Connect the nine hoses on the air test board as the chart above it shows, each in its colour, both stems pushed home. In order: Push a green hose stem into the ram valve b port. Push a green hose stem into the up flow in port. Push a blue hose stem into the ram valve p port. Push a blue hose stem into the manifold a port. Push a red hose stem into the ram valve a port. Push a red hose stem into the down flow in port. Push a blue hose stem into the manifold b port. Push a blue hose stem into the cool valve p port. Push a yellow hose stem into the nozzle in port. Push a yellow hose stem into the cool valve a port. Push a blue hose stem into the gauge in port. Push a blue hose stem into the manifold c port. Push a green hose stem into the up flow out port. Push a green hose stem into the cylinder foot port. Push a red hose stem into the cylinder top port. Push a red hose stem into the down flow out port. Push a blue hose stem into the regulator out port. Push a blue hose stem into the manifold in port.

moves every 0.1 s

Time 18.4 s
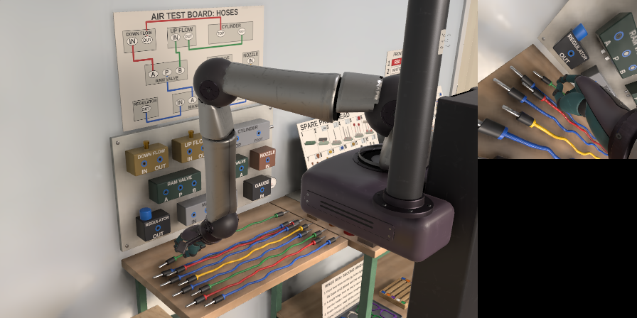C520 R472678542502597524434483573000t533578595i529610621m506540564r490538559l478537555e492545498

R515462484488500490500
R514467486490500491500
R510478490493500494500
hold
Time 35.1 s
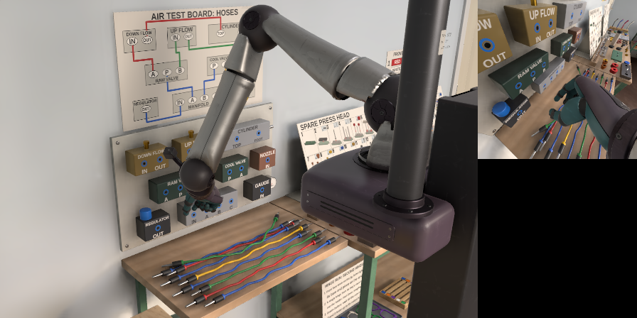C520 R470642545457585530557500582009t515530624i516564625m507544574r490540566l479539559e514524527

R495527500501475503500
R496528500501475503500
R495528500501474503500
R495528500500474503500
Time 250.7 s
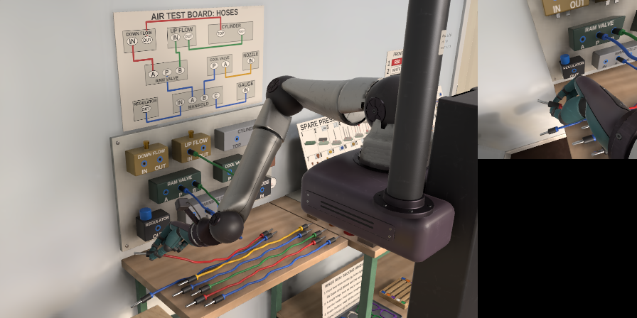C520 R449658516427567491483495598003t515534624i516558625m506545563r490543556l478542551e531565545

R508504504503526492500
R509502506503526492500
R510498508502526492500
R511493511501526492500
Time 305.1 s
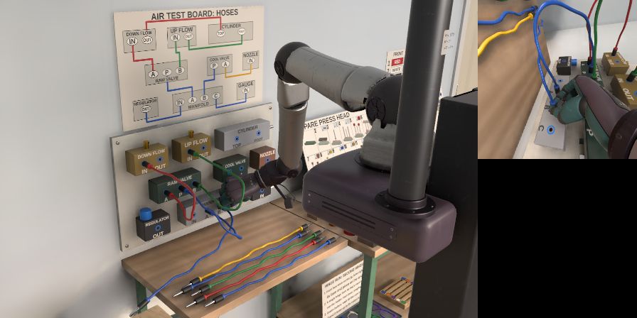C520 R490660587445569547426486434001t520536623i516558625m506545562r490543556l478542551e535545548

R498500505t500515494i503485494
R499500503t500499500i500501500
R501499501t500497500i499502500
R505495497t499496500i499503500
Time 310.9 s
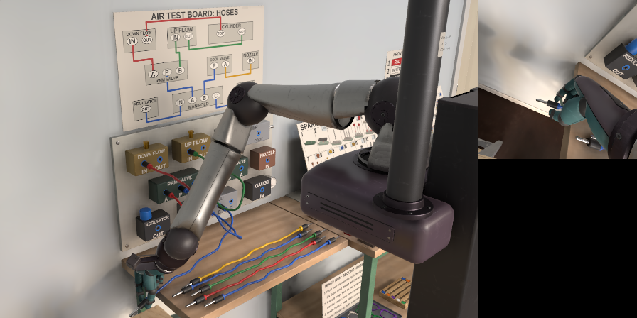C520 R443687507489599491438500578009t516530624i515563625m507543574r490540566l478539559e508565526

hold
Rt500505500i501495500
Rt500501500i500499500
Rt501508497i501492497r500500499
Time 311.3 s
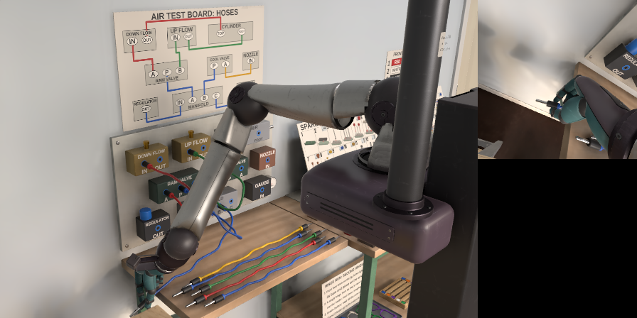C520 R443687507489599491438500578004t515533625i516560626m507543574r490540566l478539559e508565526

Rt501515495i502485495m500500497r500500497l501500497
Rt502519493i503482493
Rm500500497r500500497
Ri503482493m500500497r500500497l501501498
Rm500500497l501501498
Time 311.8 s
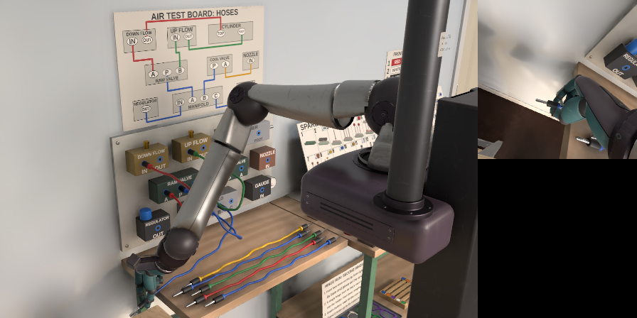C520 R443687507489599491438500578002t515534624i516559625m507544570r490540562l479540556e508565526

Rm500500497r500500497l500500498
Rm500500497r500501497l500500498
hold
Rm500500497r500501497l500501498
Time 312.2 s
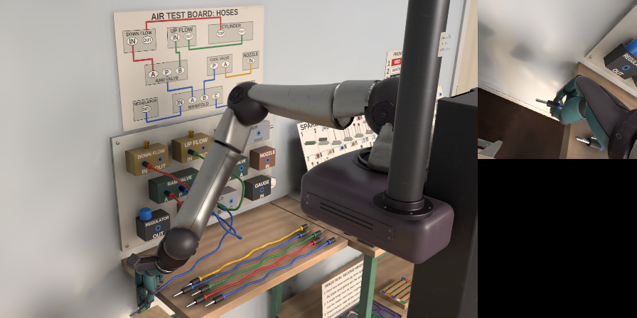C520 R443687507489599491438500578002t515534624i516559625m507544567r490541559l479540553e508565526

R501496500
R502493499e502497503
R502487499m500501498r500501499l500501499e502493504
R503483498e503489505
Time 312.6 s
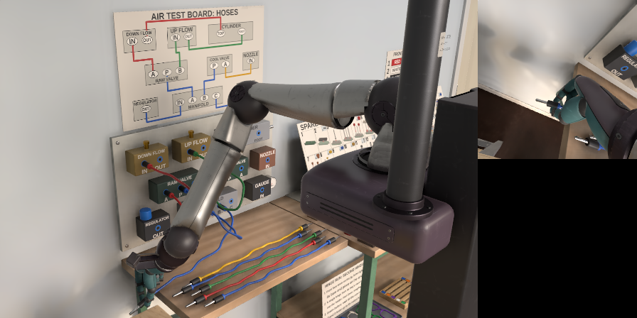C520 R443686507489599491438500578002t515534624i516559625m507544565r490541557l478541552e508564526

R502483498
R502486498r499501499
R502491499
hold
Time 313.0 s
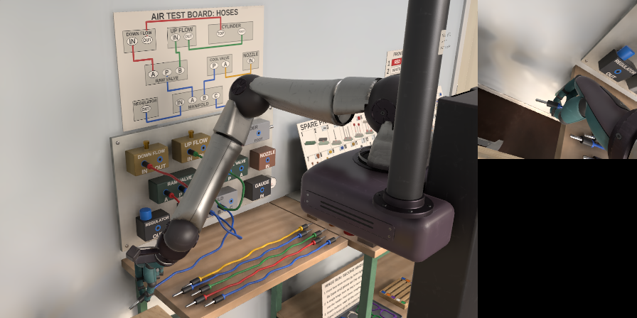C520 R444681506489599491438500578002t515534624i516559625m507545563r490542556l478542551e509560527

hold
hold
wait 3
R507496498500502500500t502519493i503481492r500501500
R514492495500504501500
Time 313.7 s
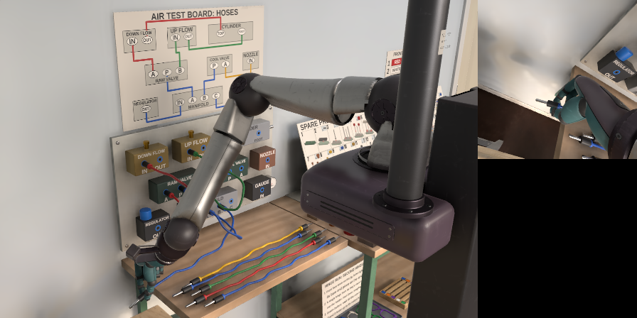C520 R444681507489599491438500579002t515535624i516559625m507545563r489543556l478542551e509560527

R528484492499508502500
R543479489498511503500
R557476491498515504500
R567477495498517504500e525491525
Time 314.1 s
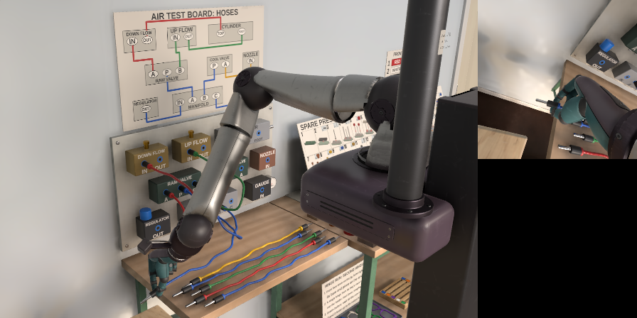C520 R454675504485598491446500584002t515534624i516558625m507545563r490543556l478542551e512556531

R573480500498518504500e530498527
R576482505498519505500e534500529
R576481511498520505500
R575479516498521506500
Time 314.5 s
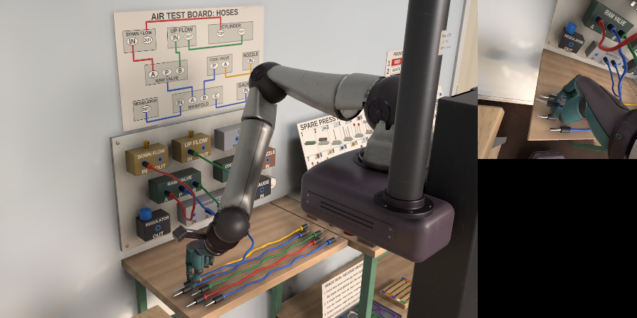C520 R476669505479597492464500593002t515534624i516558625m507545563r490543556l478542551e522556540

R572475522498522506500
R568471527498524506500e549490529
R563468533499525506500
R557466537500526507500
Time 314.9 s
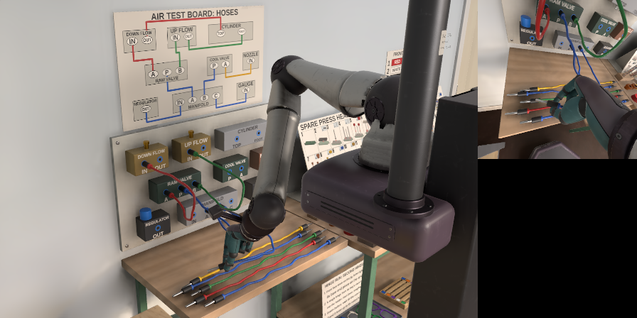C520 R497661513471596496488500599002t515534624i516558625m507545563r490543556l478542551e536552549

R549466542500526507500
R542466545501526507500
R533468550501526507500e555470512
R526470554502526507500
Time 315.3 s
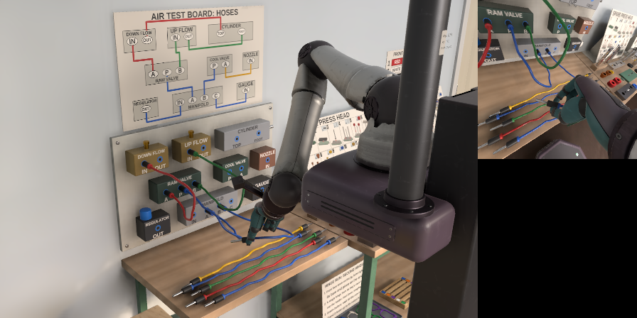C520 R509652525465593504512500599002t515534624i516558625m507545563r490543556l478542551e552544554

R517474558502526507500
R510477561503526507500
R503479563503526506500
R498481565504526506500e524485500
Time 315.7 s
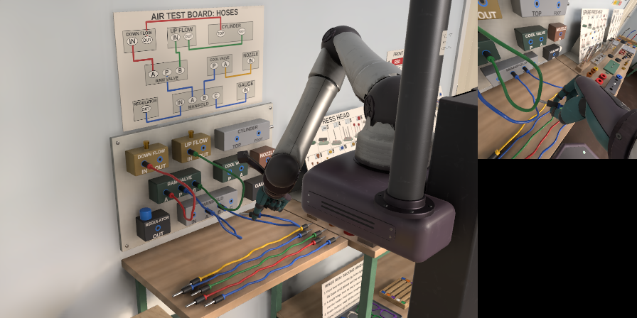C520 R514643546460590518542500591002t515534624i516558625m507545563r490543556l478542551e565536556

R494482566504526506500
R492483566504525506500
R490484565504523505500
R489485563504520504500
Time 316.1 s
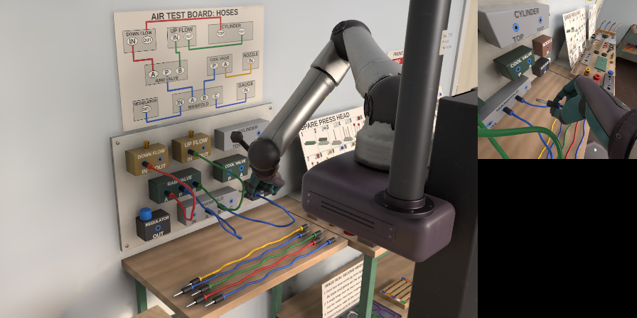C520 R511638567462587532564500577002t515534624i516558625m507545563r490543556l478542551e570533555

R487488554503515503500e497502500
R486491544502510502500e497505501
R488495530502506502500e496505501
R490497519501503501500
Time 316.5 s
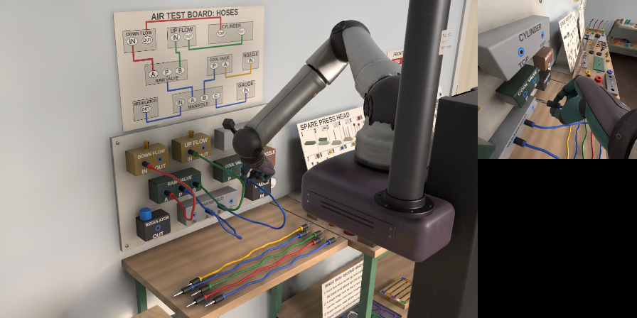C520 R507635582464585539574500568002t515534624i516558625m507545563r490543556l478542551e569533556

R495498510
hold
hold
hold
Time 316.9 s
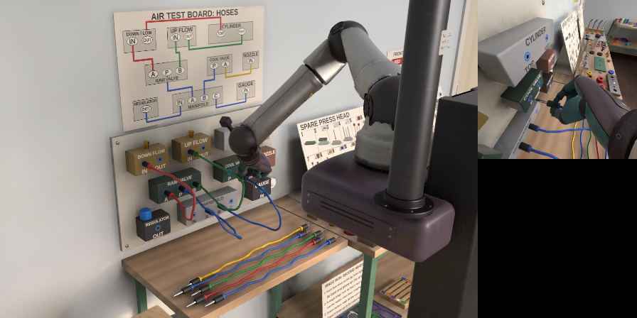C520 R505635585465585540575500566002t515534624i516558625m507545563r490543556l478542551e568533556

hold
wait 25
R498500501500501500500
R495501503499502500500
R492501506
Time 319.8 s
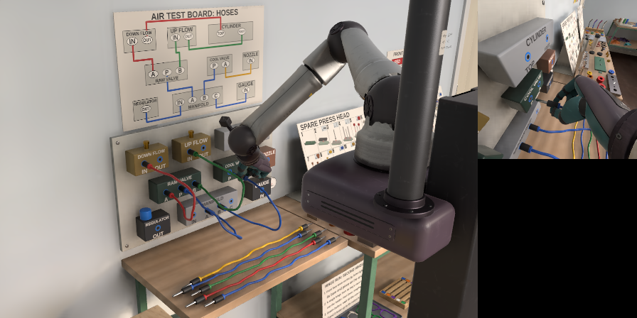C520 R505635586465585540575500566002t515535624i516558625m507545563r490543556l478542551e567534556

R491500509499502499500
R491500509
R493499508
hold
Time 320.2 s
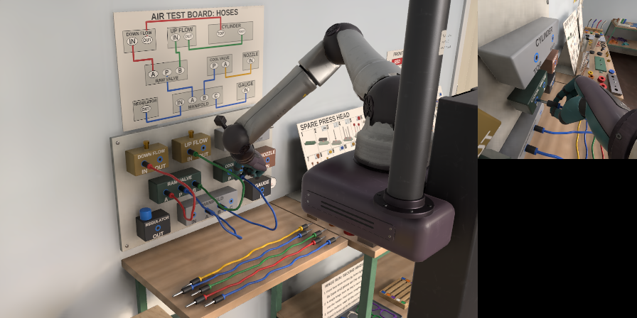C520 R502635589466585540577500564002t515534624i516558625m507545563r490543556l478542551e565535556

R498499502
hold
hold
hold
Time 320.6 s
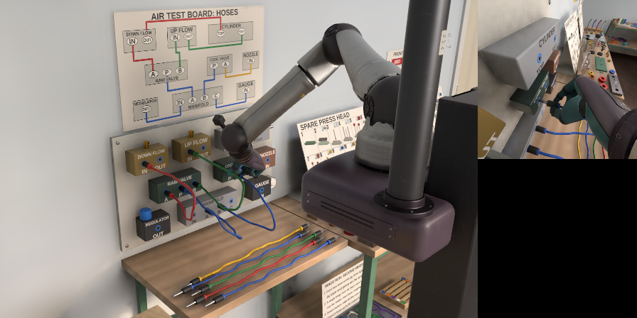C520 R501635589466585540577500564002t515535624i516558625m507545563r490543556l478542551e565535555

hold
hold
hold
hold
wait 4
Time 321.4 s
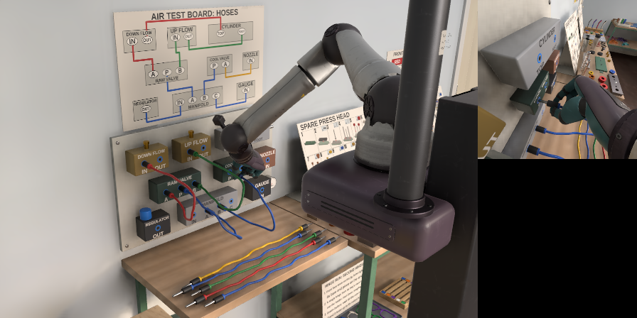C520 R501635589466585540577500564002t515535624i516558625m507545563r490543556l478542551e565535555

hold
hold
hold
hold
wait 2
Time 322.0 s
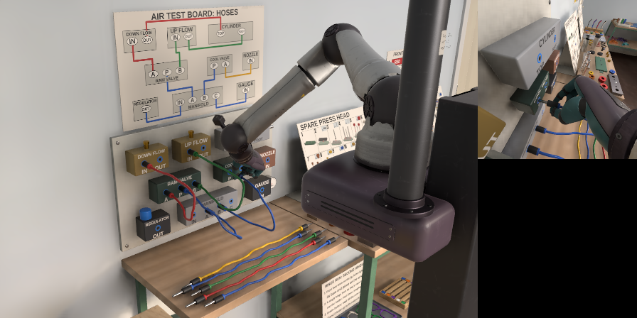C520 R501635589466585540577500564002t515535624i516558625m507545563r490543556l478542551e565535555

hold
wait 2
R500499499t503523491i504477490
R499499500t505532485i507468483
R497499502t505534484i507467482
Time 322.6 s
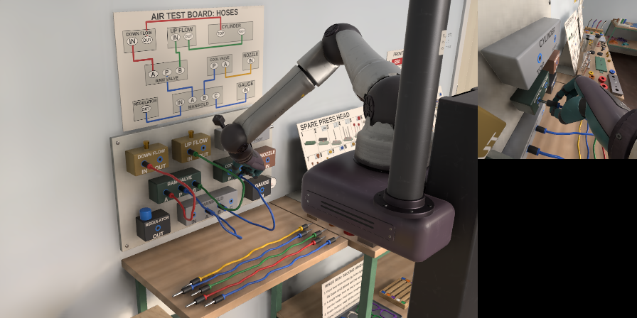C520 R501635589466585540577500564002t516535624i517558625m507545563r490543556l478542551e564535555

R495499504i506466481
R494499506
R494499507
hold
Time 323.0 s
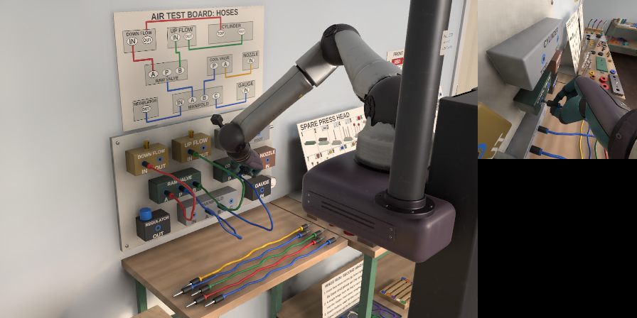C520 R500635591466585540577500564001t515535624i516558625m507545563r490543556l478542551e563535555

R496499504
hold
hold
hold
hold
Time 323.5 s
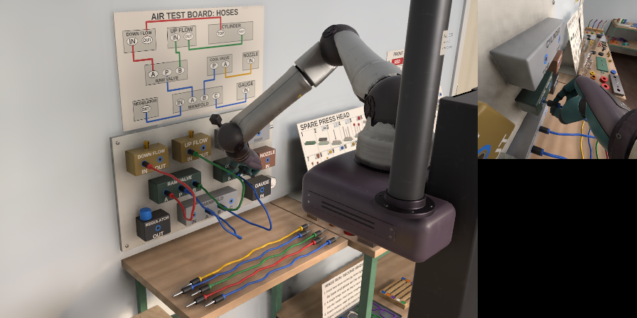C520 R499635591467586540577500564001t515535624i516558625m507545563r490543556l478542551e563536555

R499499501501500501500t503523491i504477490
Rt501505498i501494498
Rt500498500i500501500
Rt500496500i499503500
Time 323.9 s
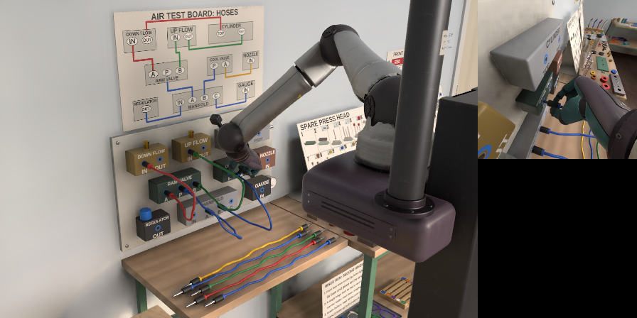C520 R499635591466585540577500564004t515534624i516561626m507545563r490543556l478542551e563536555

Rt500496500i499503499
hold
Rt500498500i499502500
hold
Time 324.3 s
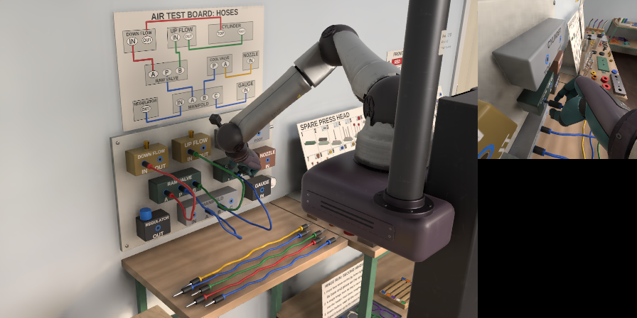C520 R499635591466585540577500564009t515531624i515563625m507545563r490543556l478542551e563536555

Rm500501503r500500503l500500502
R503500498502499501500m500500505r500498506l501498505
R504500496503498503500m499499508r500499504l500499503
R505500495505497504500m499499505r500498506l501498505
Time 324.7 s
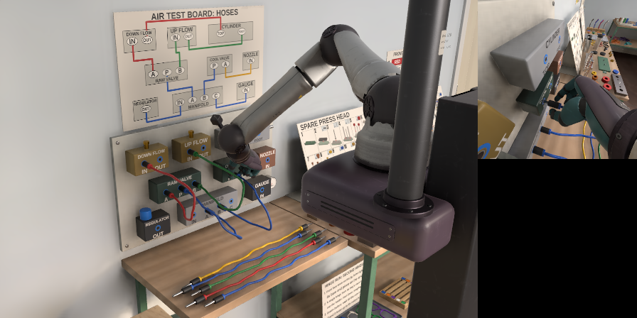C520 R499635591464584541576500565009t515530624i515564625m506544569r490542561l478540555e563536555

R505500494505498504500
Rm500500502r500498503
R502500497502499502500m500500502r500500502l500500502
Rm500500502
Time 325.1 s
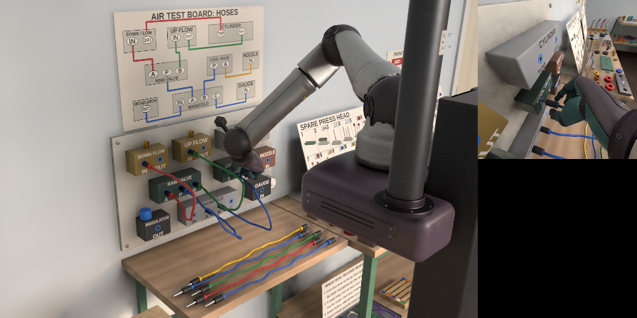C520 R500635590461581544575500566009t515530624i515564625m506544572r490540565l478539559e564536556

Rm500500502r500500501
R501499499500500500500m500500502
Rm500500502
Rt500503500i501495500
hold
